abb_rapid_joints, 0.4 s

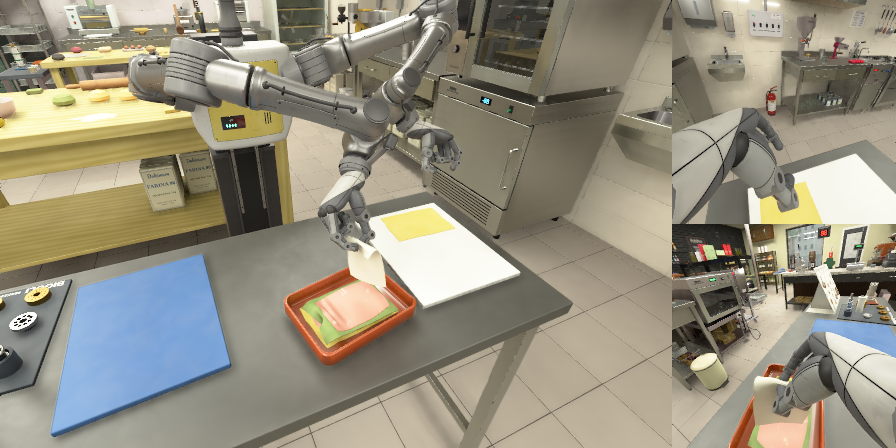R joints 105 11 -97 60 -115 92 -14, 736 69 149, 62 10 -78, 16 -99 -1, 0, tips 18 41 122, 20 59 125, 7 49 68, -11 47 60. L joints 104 86 -111 128 -129 85 -13, 552 413 156, 59 -4 -81, -6 -100 0, 24, tips 15 -23 122, 17 -79 123, 7 -47 81, -11 -43 71. Torso joints 690. Base. Camera 1183 -170 550, -76 33 -57, 40 91 -1
T_ROB_R: MoveAbsJ [105.0,11.1,-96.7,60.4,-114.6,92.1,-14.4], vmax, fine, tool0;
T_ROB_R: g_MoveTo 0.0;
T_ROB_R: Set_thumb [18.1,41.1,122.3];
T_ROB_R: Set_index [20.0,59.0,124.7];
T_ROB_R: Set_middle [7.3,48.6,67.7];
T_ROB_R: Set_ring [-10.8,46.8,60.2];
T_ROB_L: MoveAbsJ [104.2,86.1,-110.7,127.9,-129.2,84.7,-12.8], vmax, fine, tool0;
T_ROB_L: g_MoveTo 23.7;
T_ROB_L: Set_thumb [15.1,-22.9,122.2];
T_ROB_L: Set_index [16.8,-79.0,123.2];
T_ROB_L: Set_middle [6.7,-46.6,80.6];
T_ROB_L: Set_ring [-11.1,-43.4,71.1];
Set_torso [690.2];
Set_base [0.0,0.0,0.0];

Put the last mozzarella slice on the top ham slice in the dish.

T_ROB_R: MoveAbsJ [103.2,2.0,-96.7,48.2,-116.3,89.4,-17.9], vmax, fine, tool0;
T_ROB_R: Set_thumb [19.1,48.9,119.9];
T_ROB_R: Set_index [21.2,50.3,120.3];
T_ROB_R: Set_middle [7.3,48.1,68.1];
T_ROB_R: Set_ring [-10.8,46.2,60.3];
T_ROB_L: MoveAbsJ [104.3,86.0,-110.6,127.9,-129.1,84.8,-12.8], vmax, fine, tool0;
T_ROB_L: Set_thumb [15.0,-22.2,121.7];
T_ROB_L: Set_index [16.3,-79.5,123.1];
T_ROB_L: Set_middle [6.7,-46.6,80.7];
T_ROB_L: Set_ring [-11.1,-43.0,70.7];
Set_base [-0.1,-0.1,0.0];
